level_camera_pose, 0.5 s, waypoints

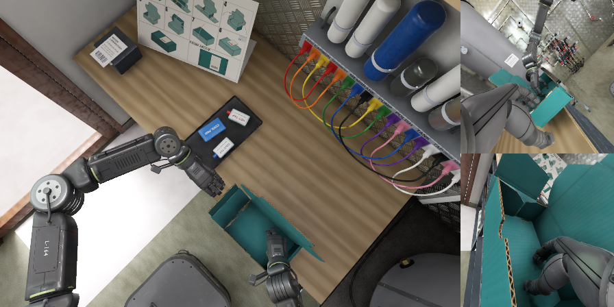R 134 1042 -68, 4 100 4, 1 -4 100, 37, tips 12 15 105, 20 64 105, 6 64 105, -8 34 55, -18 33 50. L -67 916 107, 24 96 -13, -68 26 69, 58, tips 13 -5 105, 18 -75 106, 3 -76 105, -10 -75 102, -23 -77 91. Base. Camera 1059, 0 98 22, 100 0 0
R533760233504600504501496600037t500500500i500500500m500500500r500500500l500500500 L483729277524596487432526569058t500500500i500500500m500500500r500500500l500500500 B500500500

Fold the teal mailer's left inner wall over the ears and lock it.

R534764233503600506501494600036t506502501 L494739267529594482434533568058t500501500m500501500
